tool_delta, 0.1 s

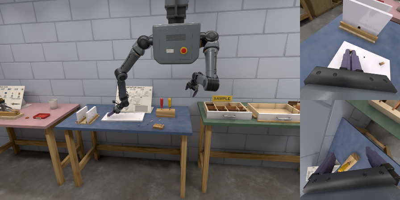R 378 485 1635, -12 84 53, 55 50 -66, 94. L -444 694 1625, -82 54 -16, -19 0 98, 6. Base. Camera 748, -1 32 95, 100 4 0

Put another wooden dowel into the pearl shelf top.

R500500500 L506499517500500500494 B500500500
